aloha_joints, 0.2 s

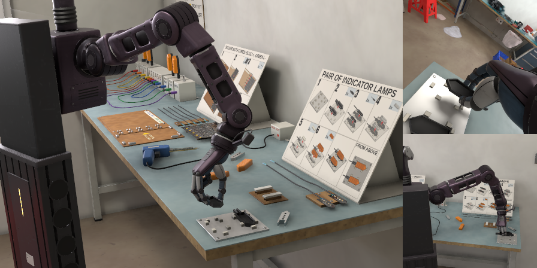R joints -4 114 -74 90 -57 55 -8, 46 -588 71, -1 -17 -99, -91 41 -6, 21, tips 13 21 104, 20 54 105, 5 55 105, -8 34 48, -18 34 44. Torso joints 661. Base. Camera -876 -1656 615, 62 74 -26, 75 -66 -7
[-0.071, 1.994, -1.288, 1.572, -0.991, 0.966, -0.147, 0.26, 0.013, 0.021, 0.104, 0.020, 0.054, 0.105, 0.005, 0.055, 0.105, -0.008, 0.034, 0.048, -0.018, 0.034, 0.044, 0.661, 0.000, 0.000, 0.000]

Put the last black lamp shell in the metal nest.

[-0.028, 1.878, -1.314, 1.365, -0.909, 1.098, -0.373, 0.08, 0.014, 0.037, 0.100, 0.019, 0.046, 0.103, 0.005, 0.048, 0.102, -0.008, 0.034, 0.048, -0.018, 0.034, 0.044, 0.661, 0.000, 0.000, 0.000]
